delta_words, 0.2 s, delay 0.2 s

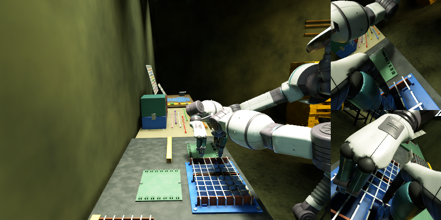R 174 465 1078, -1 100 -6, -6 -6 -100, 0, tips 21 43 153, 24 73 154, 9 55 82. L 272 465 1073, 0 100 9, -6 9 -99, 1, tips 22 -44 153, 24 -74 155, 9 -56 83. Base. Camera 558, -1 20 98, 100 4 0

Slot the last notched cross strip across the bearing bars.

R down 2 away 104 tipright 1 open 1t500499501i499501501m500499509 L right 1 down 2 away 103 tipaway 0 open 1t500500500i500500500m499502510 B500500500
